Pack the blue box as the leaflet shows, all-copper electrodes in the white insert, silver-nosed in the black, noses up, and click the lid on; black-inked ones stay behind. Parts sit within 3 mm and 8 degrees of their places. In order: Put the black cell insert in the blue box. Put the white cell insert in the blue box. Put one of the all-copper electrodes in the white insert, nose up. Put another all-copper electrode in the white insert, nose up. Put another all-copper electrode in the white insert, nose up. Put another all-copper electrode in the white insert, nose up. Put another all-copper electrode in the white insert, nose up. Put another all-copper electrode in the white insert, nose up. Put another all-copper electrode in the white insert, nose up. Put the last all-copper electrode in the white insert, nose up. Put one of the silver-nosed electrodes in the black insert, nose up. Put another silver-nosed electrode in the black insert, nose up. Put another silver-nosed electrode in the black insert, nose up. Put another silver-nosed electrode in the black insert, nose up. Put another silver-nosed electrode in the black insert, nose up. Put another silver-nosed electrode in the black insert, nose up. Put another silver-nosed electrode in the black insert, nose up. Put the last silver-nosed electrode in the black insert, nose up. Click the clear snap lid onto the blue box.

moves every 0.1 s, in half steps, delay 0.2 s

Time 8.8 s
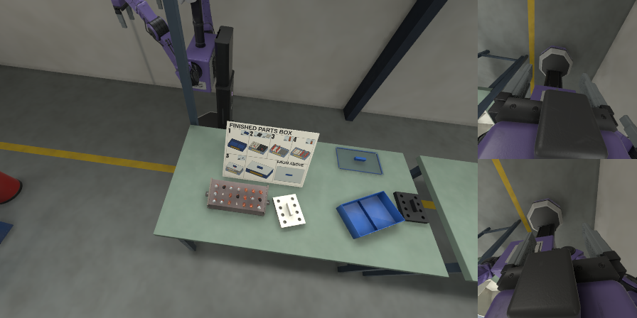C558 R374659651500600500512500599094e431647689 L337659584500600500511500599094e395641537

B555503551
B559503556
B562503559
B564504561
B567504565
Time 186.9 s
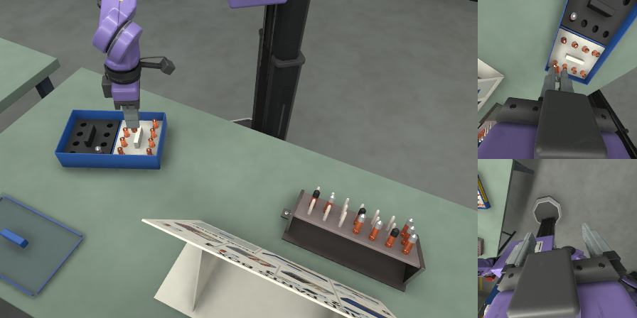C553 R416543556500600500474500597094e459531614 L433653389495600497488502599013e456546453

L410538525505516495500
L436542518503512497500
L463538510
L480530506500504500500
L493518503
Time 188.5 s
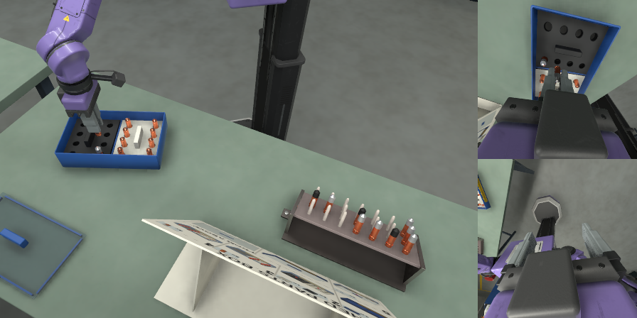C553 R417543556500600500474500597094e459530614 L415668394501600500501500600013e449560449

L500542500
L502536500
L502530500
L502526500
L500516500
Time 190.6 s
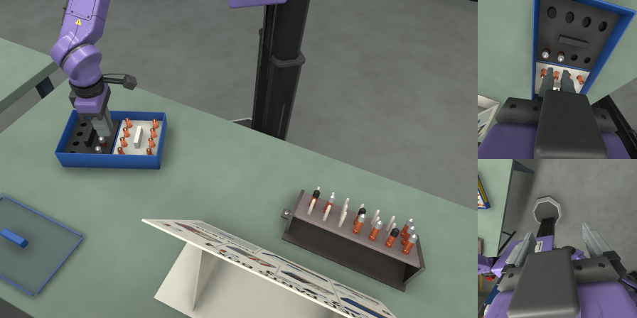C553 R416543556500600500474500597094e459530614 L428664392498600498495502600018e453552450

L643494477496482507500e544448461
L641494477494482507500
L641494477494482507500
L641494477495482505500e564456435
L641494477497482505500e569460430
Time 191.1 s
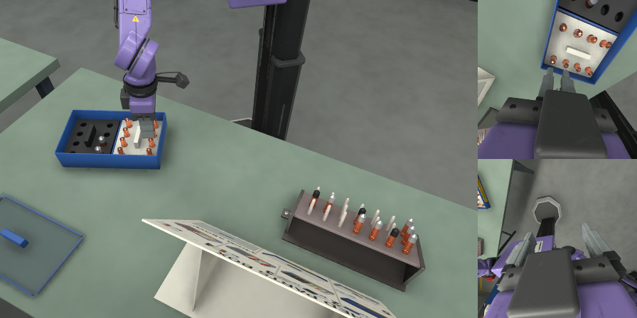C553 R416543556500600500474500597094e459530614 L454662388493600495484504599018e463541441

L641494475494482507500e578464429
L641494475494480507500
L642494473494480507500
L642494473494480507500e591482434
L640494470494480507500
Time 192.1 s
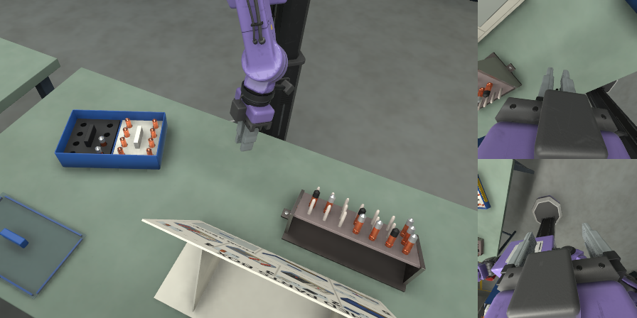C553 R417543556500600500474500597094e459531614 L512660377485598485456507590018e496533415

L640492460492476508500e545538445
L641492458492476508504e550544444
L637492457494474509500e550552442
L637492455494474509500e554558444
L636492453491472510497e556564445
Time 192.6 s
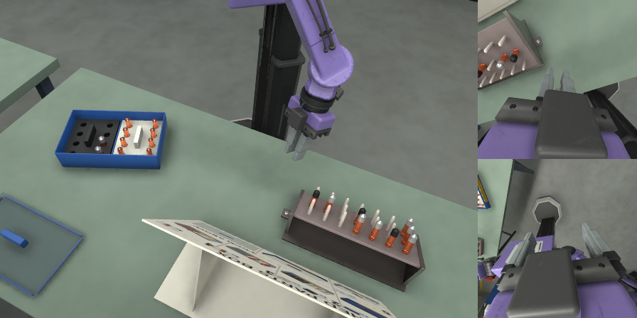C553 R416543556500600500474500597094e459531614 L543658368481595477440507580022e506541403

L635494449491472510500e561570448
L633494446491470510500e561578450
L633492440491470512500e563584457
L632492435489466512500e566590462
L627492430489466514500e567598468
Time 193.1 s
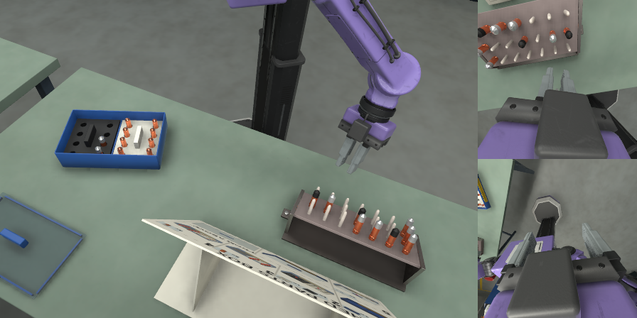C553 R416543556500600500474500597094e459530614 L568657359479593469426506567019e518555393

L617498428489466514505e565606474
L603504427491468512500e563600484
L577516433491472510497e553588492
L552524444492478506500e540570497
L528526459
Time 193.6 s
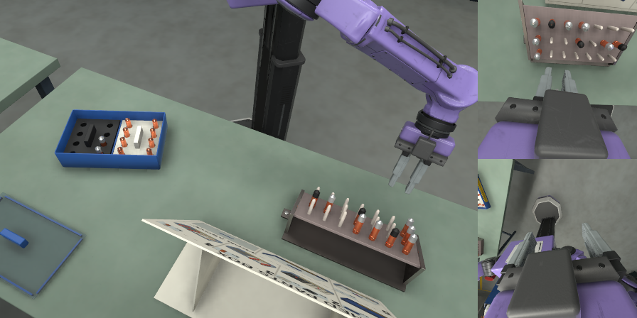C553 R417543556500600500474500597094e459531614 L593656345479588458412502548024e531576388

L512522474496492501500
L504516484
L500510492
hold
hold
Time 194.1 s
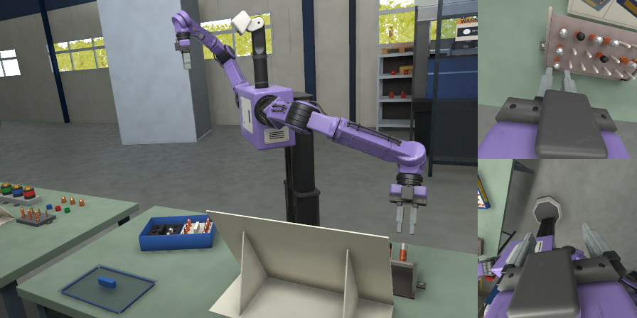C516 R436512713500600500480500598094e482500769 L605630486477587456411501546021e545551539

hold
hold
L498506498500500502500
L495514493
L494526489
L490532484
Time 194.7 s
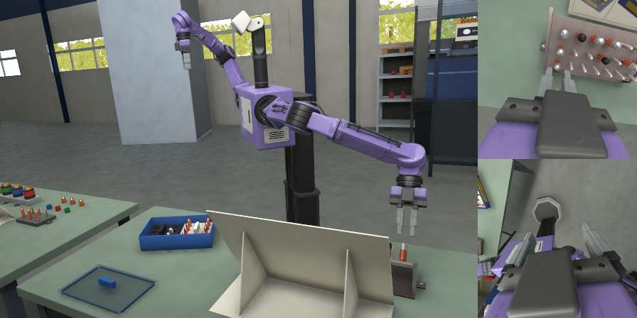C516 R436512713500600500480500598094e482500769 L605631485477586455411500546021e545552539

L491538482
L489538480500502500500
L491534482
L492526487
L495516491
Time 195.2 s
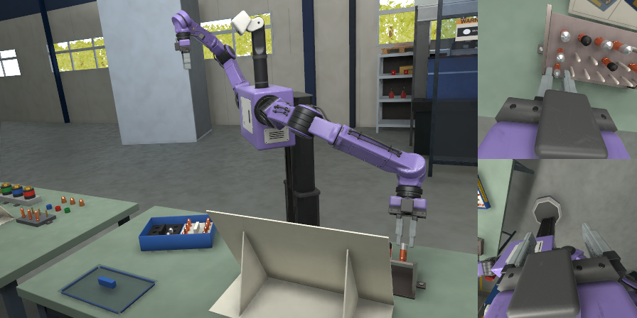C516 R436512713500600500480500598094e482500769 L602639481476586456412500547021e547556539

hold
hold
L500500500500500500479
hold
hold
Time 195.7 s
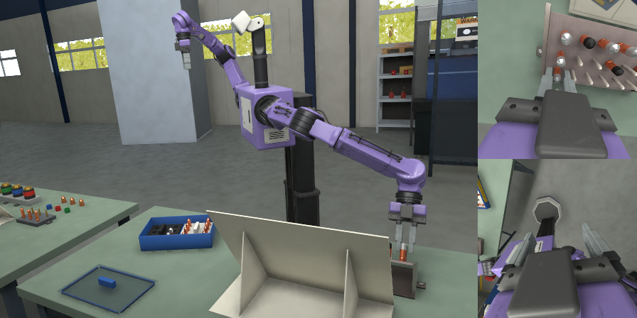C516 R436512713500600500480500598094e482500769 L602641480476586456412500547013e548557539

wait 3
L503486507
L508470515
L514448527
L514430537
L497418544502504498500
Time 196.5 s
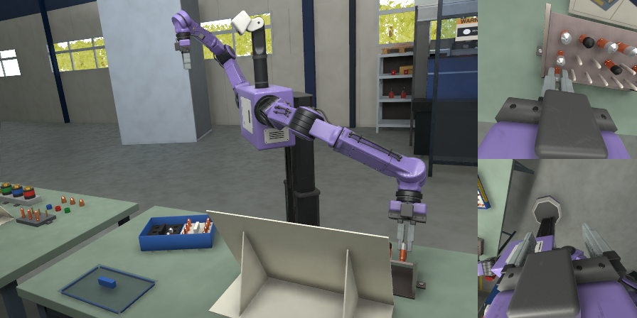C516 R436512713500600500480500598094e482500769 L603638481476586456412500547013e547555539

L470416546503508496500
L430426543503514494500
L398440538505518493500
L372456535505522493500
L363464534508524491500
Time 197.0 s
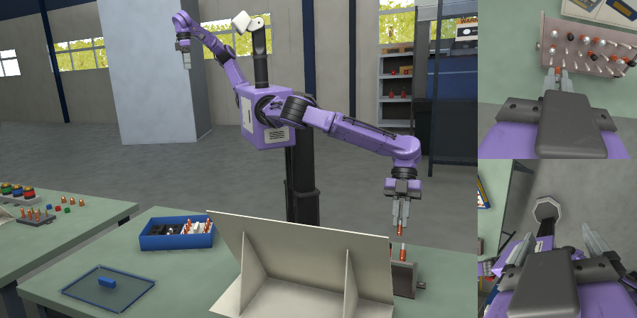C516 R437512713500600500480500598094e482500769 L596621491477588458414502551013e535541539

L356470535508524491500
L356474535508526491500
L356476537508526491500
L358478539508526491500
L359480541508524491500
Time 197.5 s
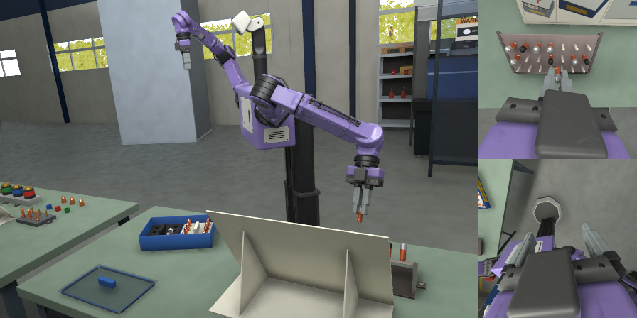C516 R436512713500600500480500598094e482500769 L568615497477591465424506565013e512526547

L359484543508524491500e388474574
L359486545508526489500e391482581
L358488547508526489500e394488590
L360490547508526489500e403490597
L362492550508524491500e412494603
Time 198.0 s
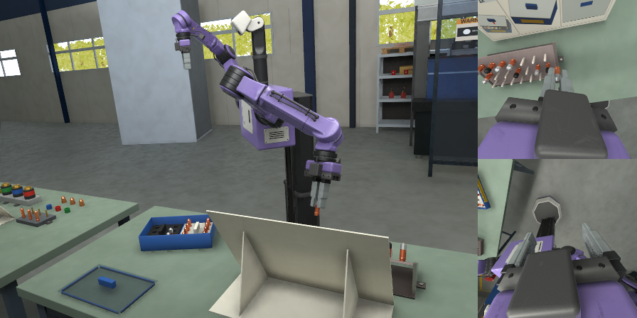C516 R436512713500600500480500598094e482499769 L542611505478593472435508576013e489520562

L361496552508524491500e423498609
L363498554508524491500e430502612
L363502556508526489500e440504616
L365502556508526489500e448508615
L364506558506526491500e459510613
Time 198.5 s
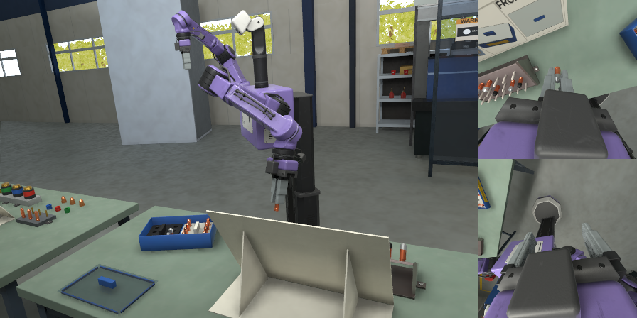C516 R436512713500600500480500598094e482500769 L514610515481596480450508586013e473520584

L366508561506524491500e468514608
L368512563506524491500e475516603
L368514563508524491500
L369516565508524491500e499498579
L371518566508524491500e514478561
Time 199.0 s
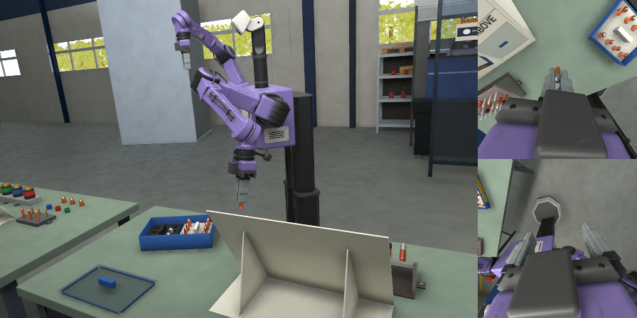C516 R436512713500600500480500598094e482499769 L486611527486598487466508594013e465523606

L371520568506524491500e523466544
L373522568506524491500e524464526
L375524568506524491500e520468514
L377526570506524491500e516476501
L379530571506524491500e510484489
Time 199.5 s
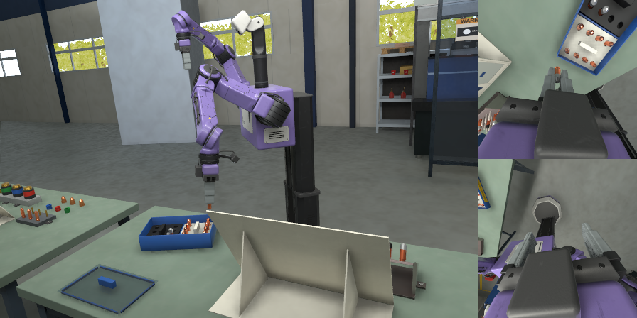C516 R436512713500600500480500598094e482500769 L457616541492599494484505599013e469518616

L381532571506524491500e503492480
L387538568505522493500e497500471
L398542562505520493500e492510464
L423548550505514495500e488516462
L443546535503510496500e488520465
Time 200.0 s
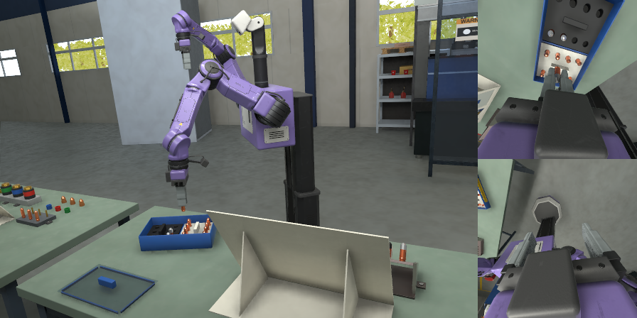C516 R436512713500600500480500598094e482499769 L436623554498600498499502600013e469517612

L468540521
L482530509500504500500
L495520503
L498512502
hold
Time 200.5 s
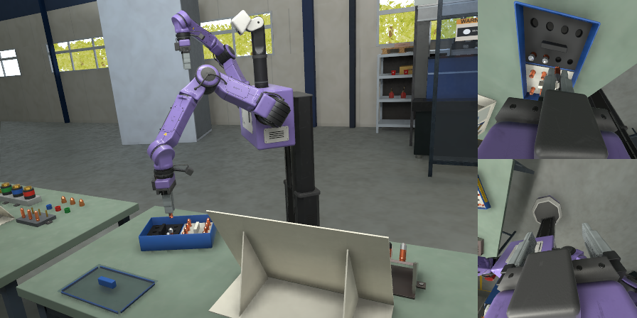C516 R436512713500600500480500598094e482500769 L426631560500600500506500600013e467521607

hold
hold
hold
L504510501
L508522503
L508540503
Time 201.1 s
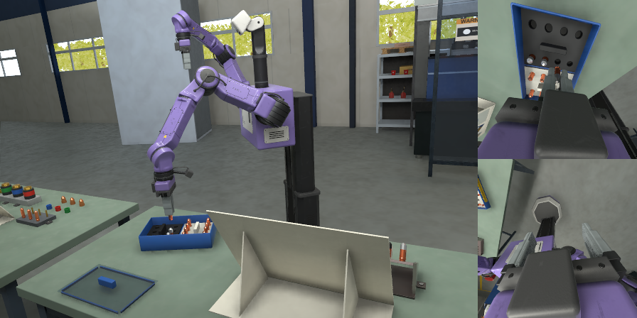C516 R436512713500600500480500598094e482500769 L426632560500600500506500600013e466521607

L504550501
L500552500
L500550500
L500542500
L502536500
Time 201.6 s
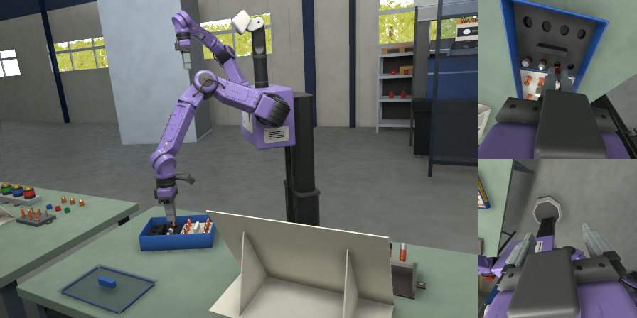C516 R436512713500600500480500598094e482500769 L426641561500600500506500600013e464526605

L502530500
L500524500
L500516500
hold
hold
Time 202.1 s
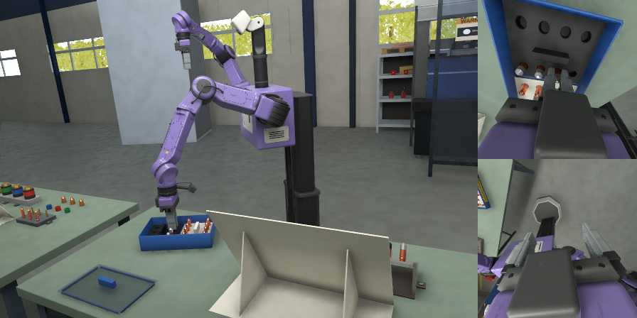C516 R436512713500600500480500598094e482500769 L427648561500600500506500600013e463530603

hold
L500500500502500500514
L500500500502500500505
hold
hold
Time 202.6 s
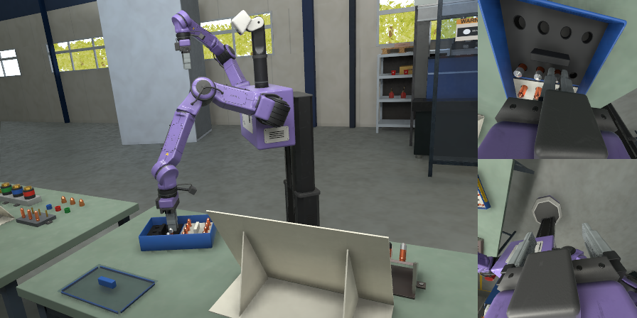C516 R436512713500600500480500598094e482500769 L427648561500600500506500600017e463530602

L500492500
L500478500e504488513
L504454499
L511428494498500502500
L532416479497496504500
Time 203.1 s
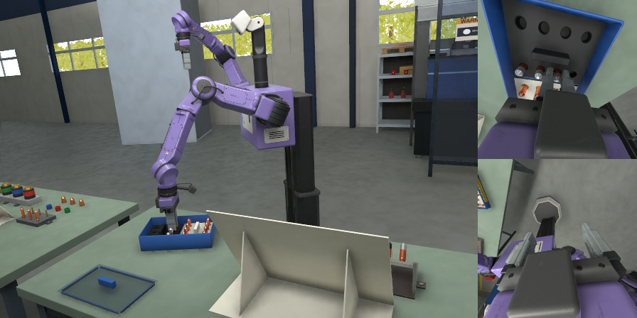C516 R436512713500600500480500598094e482500769 L427645561500600501506499600018e463529604

L561420462497490506500
L589436444497484506500
L607454433497480508500e544440469
L616468426497478508500
L618474427495478507500
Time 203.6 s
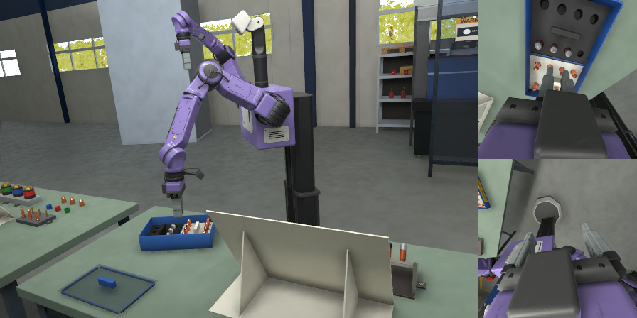C516 R436512713500600500480500598094e482500769 L441630551495600498497502600018e471514602

L618476427495478507500
L619476429494478509500
L621476429494478509500e565460442
L621478431494476509500e568464443
L621480431494476509500e570470445
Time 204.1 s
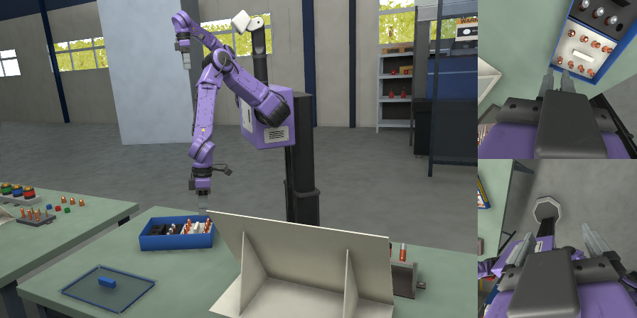C516 R436512713500600500480500598094e482500769 L463625538490599494483504598018e483504590

L621480433494476509500
L623482433494474509500
L625482434492474509500
L626482436492472511500
L628484438492472511500e584488457
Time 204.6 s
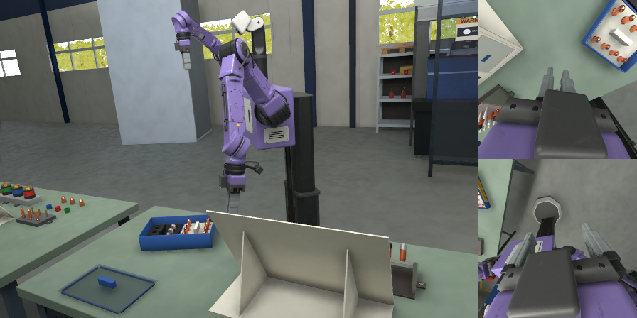C516 R436512713500600500480500598094e482500769 L488621524484598488465506594018e500499579

L630486441494472511500e565498462
L629490443494470511500e540508466
L629490443492468511500e524514466
L631492447492468513500e515522462
L634494450490466512505e510530455
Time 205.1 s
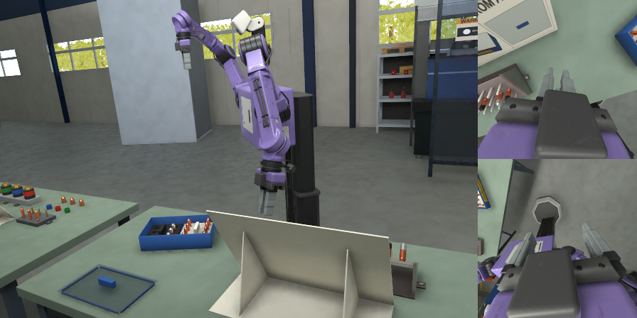C516 R436512713500600500480500598094e482500769 L518618511479595478444506583018e513498570

L635500456489464514500e509538449
L636504462489462514500e510546443
L637508470489460516497e515556438
L632514476489460516500e527556438
L623522480489460516500e534558441
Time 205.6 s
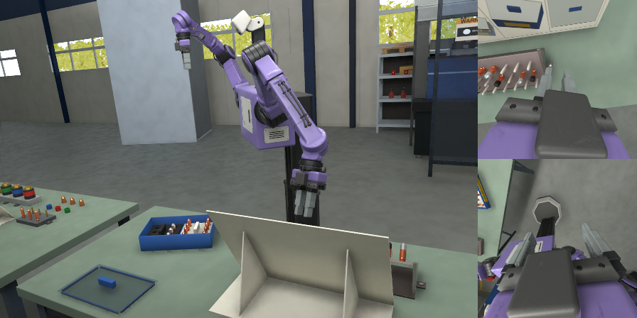C516 R436512713500600500480500598094e482500769 L542619503476592468426504567020e515506560

L602530483492466513500e541556448
L576540482492472511500e536554455
L546538481495482507500e522546465
L523532486e509538473
L506522489e501526484
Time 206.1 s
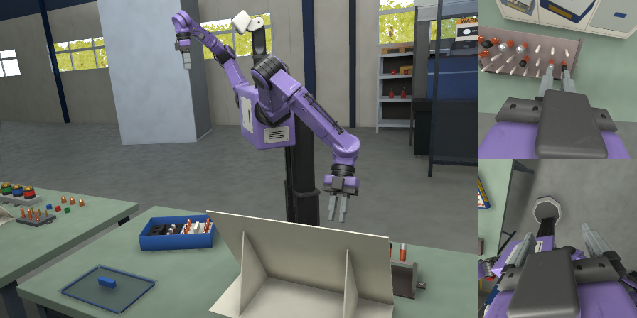C516 R437512713500600500480500598094e482500769 L562625499476587457413499549020e522518549

L499514494e497516491
L498508498500498500500
hold
hold
hold
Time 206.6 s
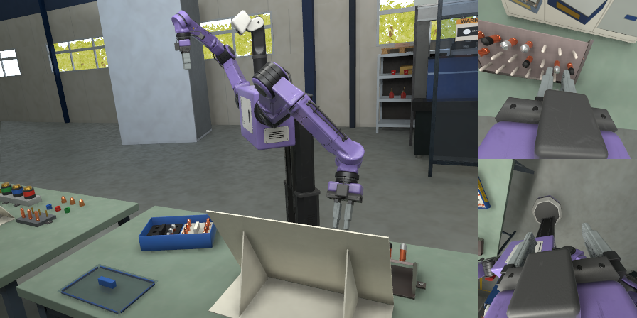C516 R436512713500600500480500598094e482500769 L563628498476587456412499547020e522521547

L500502500498500500500
L502504502498498498500
L500508502
L500510500
L497518493
L494524489
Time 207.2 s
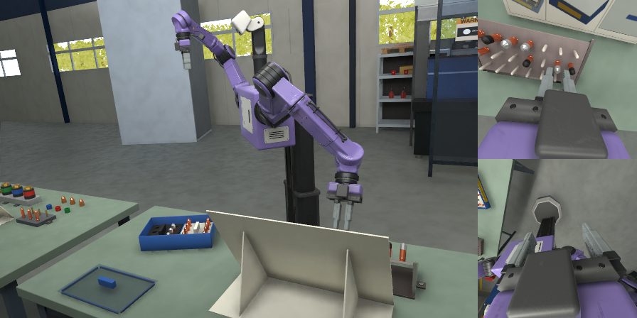C516 R436512713500600500480500598094e482500769 L563629498477587455411500546020e522521547

L492530485
L491530482
L492528485
L494522489
L497514493
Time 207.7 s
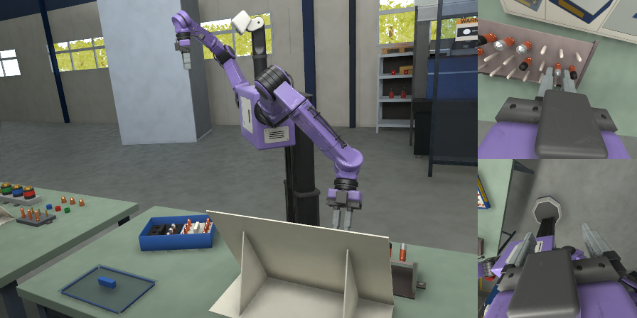C516 R436512713500600500480500598094e482500769 L562634495477587456411500546020e524525545

L498506498
hold
L500500500500500500480
hold
hold
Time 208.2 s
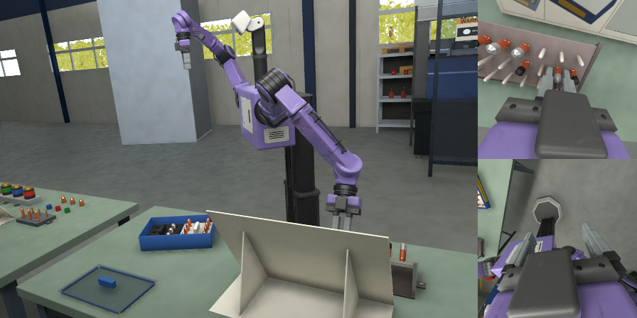C516 R436512713500600500480500598094e482500769 L561637494478587456411500546020e525526544

hold
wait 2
L503486507
L508472513
L514448527
L514432537
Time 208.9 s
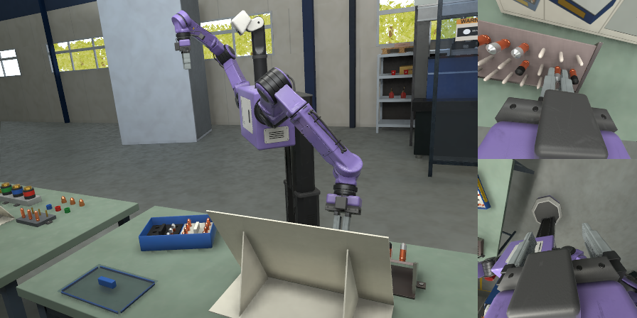C516 R436512713500600500480500598094e482500769 L562634495477587456411500546013e524525545

L494426546500504500500
L463430549500506498500
L423450546503510496500
L390472540503514494500
L368490535505516493500e415466557
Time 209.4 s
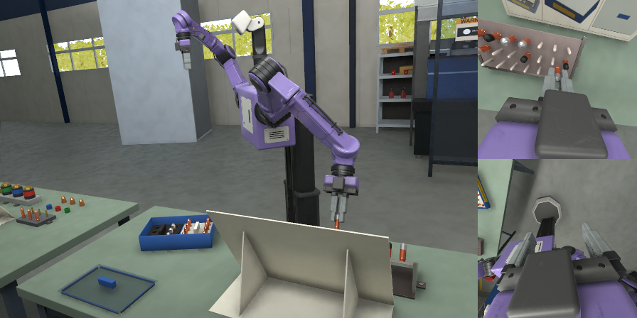C516 R437512713500600500480500598094e482500769 L558622503477587456412501548013e517515552

L361500533505518493500e415474561
L359504533505518493500e416478563
L359506533505518495500e424482566
L361504533505518495500
L360506535505518493500
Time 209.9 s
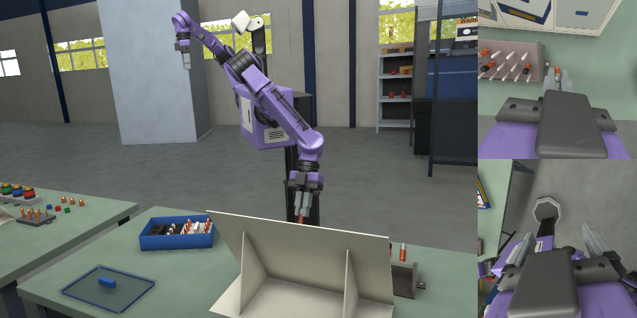C516 R436512713500600500480500598094e482499769 L528621510477590462419504559013e499509565

L360504535505518493500
L360506537505518493500
L360504537505520493500
L362504540505520493500e449502575
L362504540506522491500e451508575
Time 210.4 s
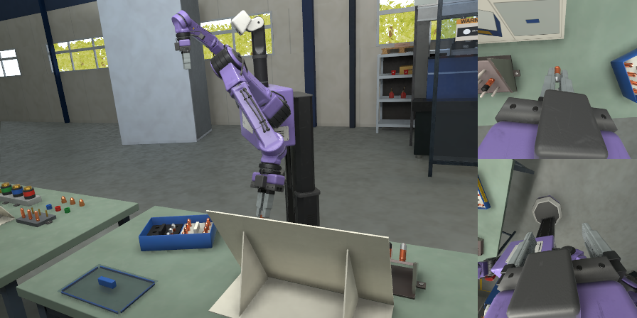C516 R436512713500600500480500598094e482500769 L499622517477592468428506569013e487506580

L363504542506522491500e455512572
L363506544506522491500e460516568
L365504544506522491500e460520566
L364504548506524491500e460526566
L366504550506526491500e461530564
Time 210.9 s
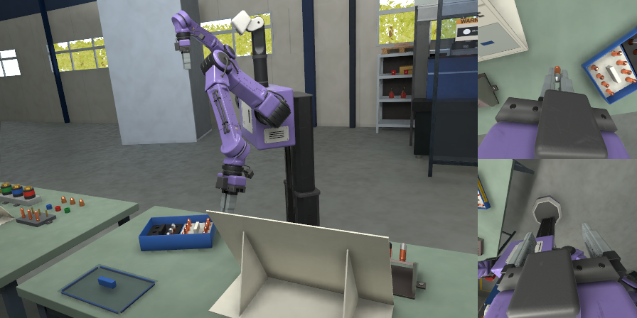C516 R436512713500600500480500598094e482500769 L473623525479594474438508578013e477509595

L367506555508528489500e463536563
L370506561508528489500e468536556
L373506566508530487500e479526539
L378504573509534485500e490514525
L387504580509538485500e496508513
